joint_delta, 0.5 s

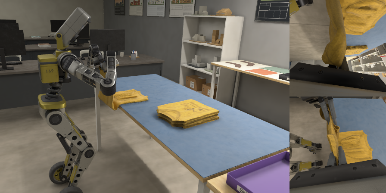R joints 55 58 -37 136 -84 75 -25, 338 -99 234, 19 66 -73, 97 1 26, 7. L joints 47 16 -31 135 -113 104 167, 337 -1 234, 21 -66 -73, 96 1 27, 7. Torso joints 380. Base. Camera -238 -1731 646, 44 84 -32, 89 -46 3

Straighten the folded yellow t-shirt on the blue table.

R500502502503501499502501 L501499500503501502503499 B578500499
